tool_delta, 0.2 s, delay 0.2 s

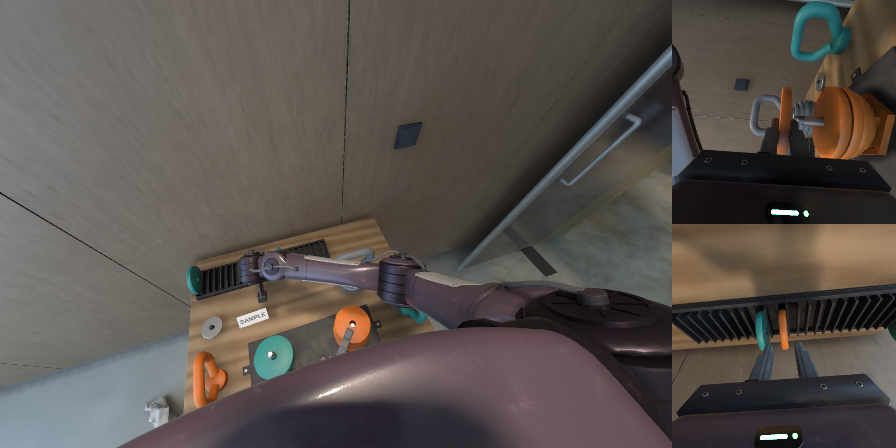R -241 696 358, -16 85 51, -95 0 -30, 30. L 37 689 133, 42 1 91, 0 100 -1, 14. Base. Camera 822, 0 80 60, 100 0 0

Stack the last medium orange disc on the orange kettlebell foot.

R500500515500500500500 L501502501502500500486 B500500500
